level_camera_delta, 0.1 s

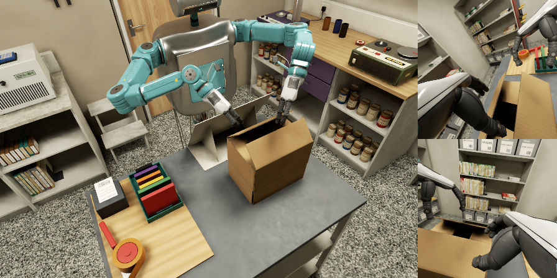R 54 617 758, 53 83 16, 33 -2 -94, 58, tips 15 11 125, 22 83 125, 4 83 125. L 219 608 758, -18 98 1, 25 4 97, 82, tips 15 2 125, 21 -96 126, 4 -95 125. Base. Camera 972, -5 69 72, 100 7 0

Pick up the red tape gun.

R450499481503519503503t500498500i500501500m500501500 L486483495501494506514t501511498i500490499m500489500 B500500500
